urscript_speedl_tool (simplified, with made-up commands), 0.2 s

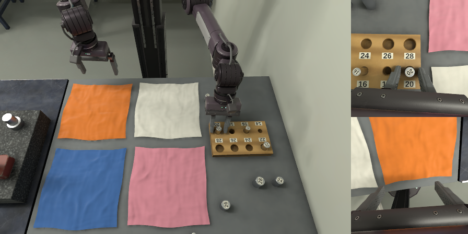R -276 603 534, 0 100 0, -100 0 5, 110. L 159 685 337, -1 91 -42, -100 1 5, 38. Base. Camera 1626, 1 87 49, 100 -1 0

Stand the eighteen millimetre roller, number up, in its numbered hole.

right: speedl(in_tool([0.000, 0.000, 0.000, 0.00, 0.00, 0.00]), a=5)
right: rq_move(0)
left: speedl(in_tool([0.001, -0.001, -0.002, 0.00, 0.00, 0.00]), a=5)
left: rq_move(167)
set_base([0.000, 0.000, 0.00])
